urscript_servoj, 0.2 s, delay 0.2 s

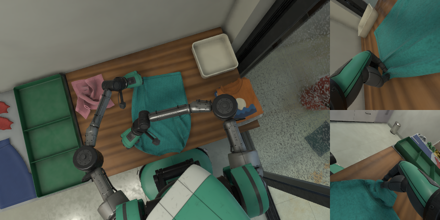R joints 98 10 -105 93 117 -45 -42, 346 160 47, -9 0 -100, -36 93 3, 0, tips 13 42 126, 16 56 127, 6 45 63, -10 43 56, -22 42 51. L joints 87 25 -91 58 115 -49 -76, 649 59 14, 26 -1 -97, 0 100 -1, 0, tips 15 -38 123, 16 -55 124, 7 -45 63, -10 -43 56, -22 -42 51. Torso joints 203. Base. Camera 282 23 1164, 16 -5 -99, -31 -95 0
servoj([1.7149, 0.1747, -1.8241, 1.6248, 2.0446, -0.7905, -0.7259]) # right
rq_move(255) # right
set_thumb([0.013, 0.042, 0.126]) # right
set_index([0.016, 0.056, 0.127]) # right
set_middle([0.006, 0.045, 0.063]) # right
set_ring([-0.010, 0.043, 0.056]) # right
set_little([-0.022, 0.042, 0.051]) # right
servoj([1.5235, 0.4370, -1.5944, 1.0074, 2.0108, -0.8570, -1.3294]) # left
rq_move(255) # left
set_thumb([0.015, -0.038, 0.123]) # left
set_index([0.016, -0.055, 0.124]) # left
set_middle([0.007, -0.045, 0.063]) # left
set_ring([-0.010, -0.043, 0.056]) # left
set_little([-0.022, -0.042, 0.051]) # left
set_torso([0.203])
set_base([0.000, 0.000, 0.0000])

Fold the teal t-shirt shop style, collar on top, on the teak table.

servoj([1.7098, 0.1687, -1.8261, 1.6216, 2.0420, -0.7941, -0.7310]) # right
set_thumb([0.017, 0.063, 0.118]) # right
set_index([0.019, 0.037, 0.120]) # right
set_ring([-0.010, 0.044, 0.055]) # right
set_little([-0.021, 0.041, 0.051]) # right
servoj([1.5192, 0.4322, -1.5946, 0.9983, 2.0123, -0.8587, -1.3346]) # left
set_thumb([0.016, -0.048, 0.120]) # left
set_index([0.018, -0.047, 0.121]) # left
set_ring([-0.011, -0.042, 0.056]) # left
set_little([-0.021, -0.041, 0.051]) # left
set_base([0.000, 0.000, -0.0003])
